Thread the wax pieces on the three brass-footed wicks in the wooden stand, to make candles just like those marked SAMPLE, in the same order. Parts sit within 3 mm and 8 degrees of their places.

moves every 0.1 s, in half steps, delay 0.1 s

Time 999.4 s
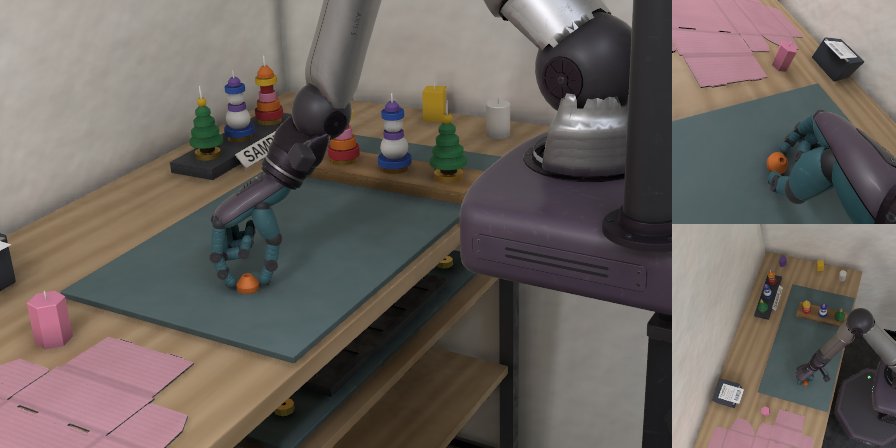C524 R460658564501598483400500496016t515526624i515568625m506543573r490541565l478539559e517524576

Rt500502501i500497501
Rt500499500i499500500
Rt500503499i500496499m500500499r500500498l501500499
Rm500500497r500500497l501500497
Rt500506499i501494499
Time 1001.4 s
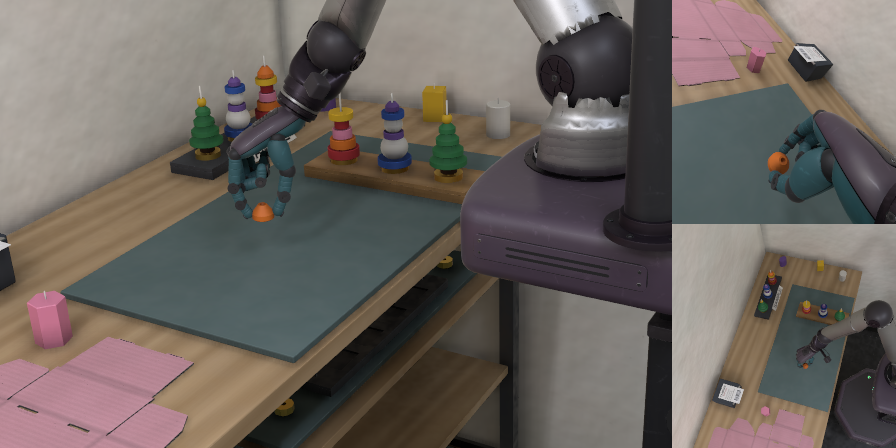C524 R466640584500599483400500496014t515526624i515566625m506543568r490541560l478540554e531514574

R539454621
R539456621
R540460623
R542462623
R542466623e503522534
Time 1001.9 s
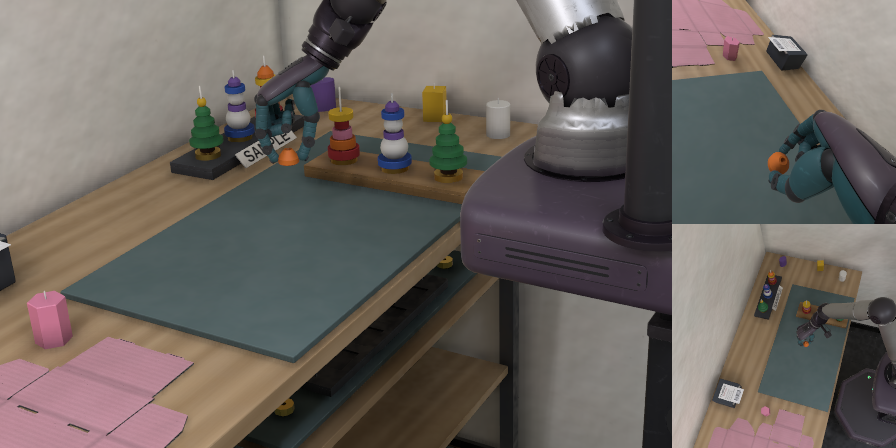C524 R475631609501599483400500496014t515526624i515566625m506543568r490541560l478540554e536513575

R542468623e500526538
R540470623
R540472623
R540474623
R540476623
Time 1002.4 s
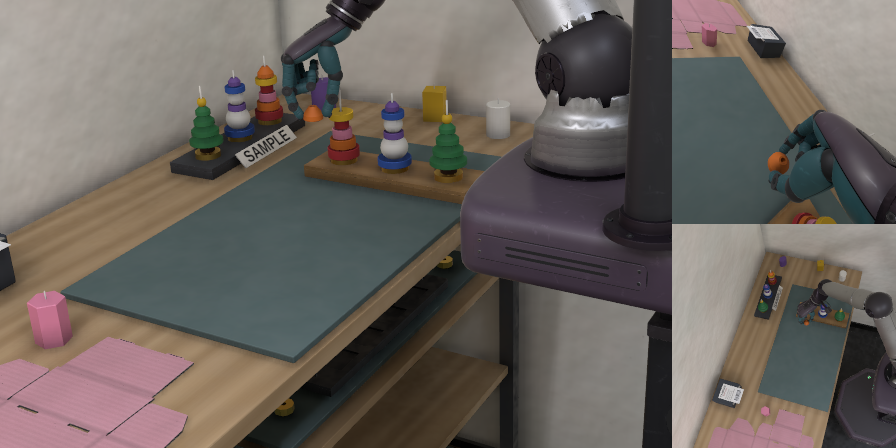C524 R483624635501598483400500496014t515526624i515566625m506543568r490541560l478540554e537519584

R542478625
R537482613
R531488592
R522494564
R514498541
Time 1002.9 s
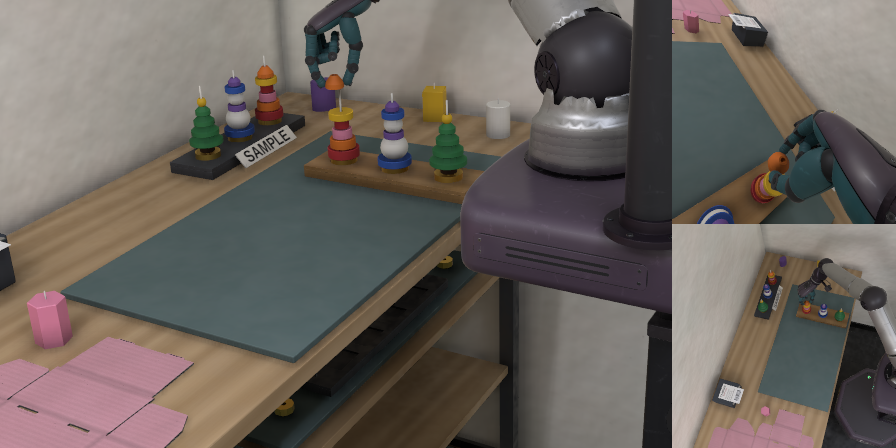C524 R491621659501598482400500496014t515526624i515566625m506543568r490541560l478540554e539530596

R510500523
hold
hold
hold
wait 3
R500498496
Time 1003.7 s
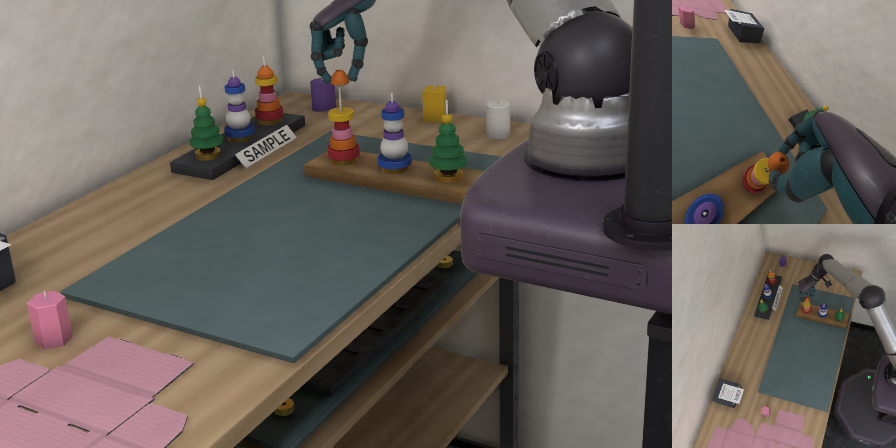C524 R493621663501598483400500496014t515526624i515566625m506543568r490541560l478540554e540534599

hold
hold
R500502496
R498506496
R498510496
R500512498
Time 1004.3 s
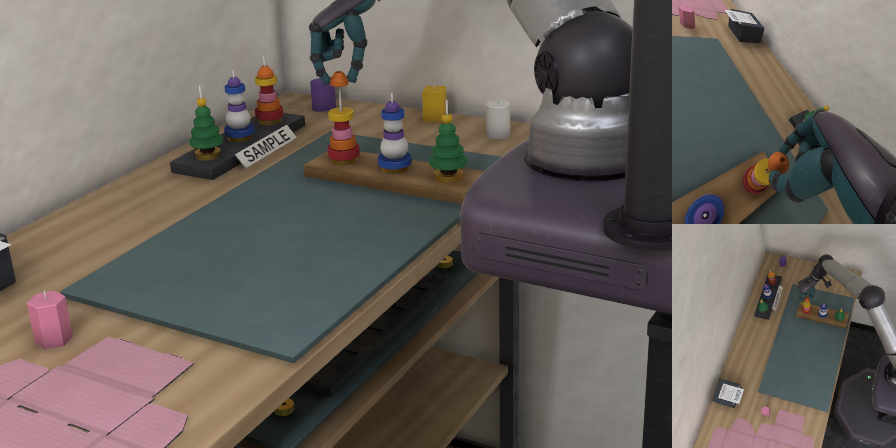C524 R492621663501598483400500496014t515526624i515566625m506543568r490541560l478540554e540534599

R502514498
R502518498
R502524498e491514507
R500530498
R500534498
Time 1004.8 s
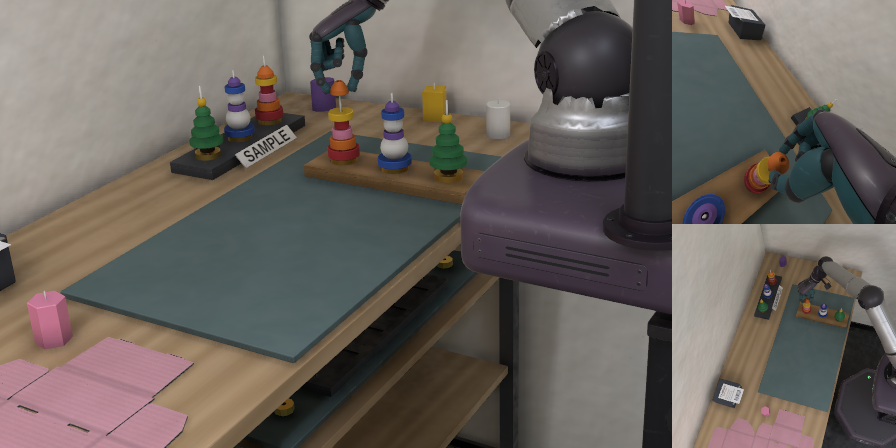C524 R492626663501598483400500496014t515526624i515566625m506543568r490541560l478540554e539535600

R500534498
R502526498
R502518498t500503500i501497500
Rt500501500i500499500
R502506496t500499500i500501500
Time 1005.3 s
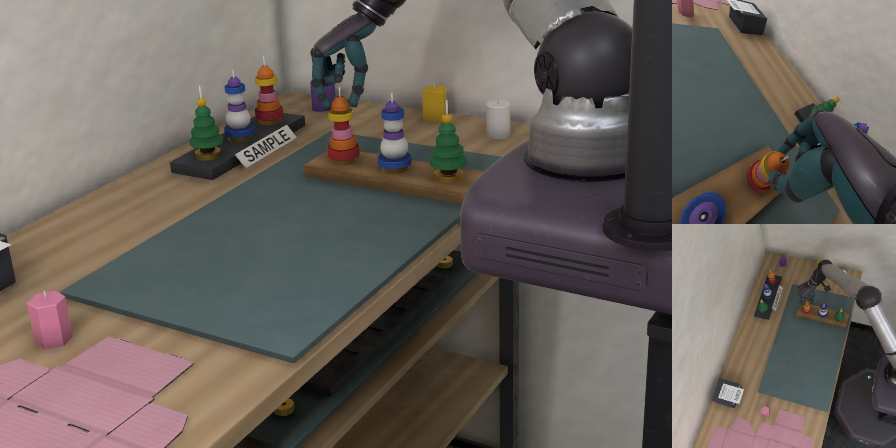C524 R492632663501598483400500496014t515526624i515567626m506543568r490541560l478540554e538538602

Rt500497500i500503500
Rt500495500i500505500
R500498498t500494500i500507500m500500502r500500502l500500502
Rt500496500i500505500m500501503r500499503l500499504
Rm500500505
